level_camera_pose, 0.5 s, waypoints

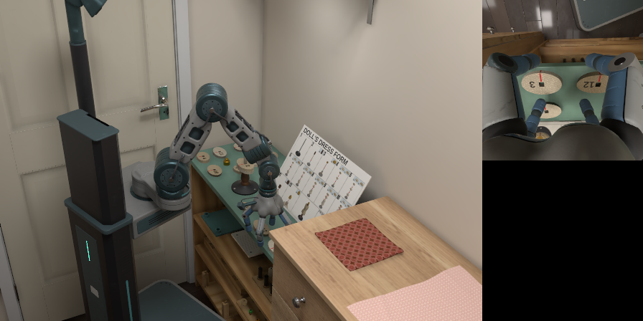R 92 1250 1660, 0 100 0, 35 0 94, 103, tips 0 -61 158, 61 0 157, 0 61 157, -61 0 157. Base. Camera 1300, 0 50 86, 100 0 0
R523813665500600500535500594103t500500500i500500500m500500500r500500500 B500500500

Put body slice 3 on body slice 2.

R527820667500600500535500594097t500503500i497500500m500497500r503500500
